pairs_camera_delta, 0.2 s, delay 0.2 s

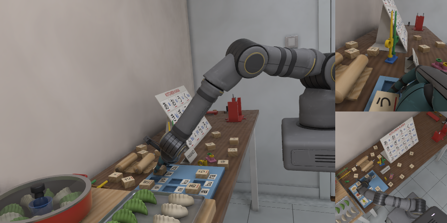R -27 201 968, -48 72 50, 54 -20 82, 22, tips 12 15 104, 13 61 105, 5 38 53. Base. Camera 404, -10 -98 -18

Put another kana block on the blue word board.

position x=+1 y=+6 z=+0 grip=-15 thumb thumb_x=+2 thumb_y=+13 thumb_z=-2 index index_x=+1 index_y=-11 index_z=-3 middle middle_x=+0 middle_y=+0 middle_z=+1
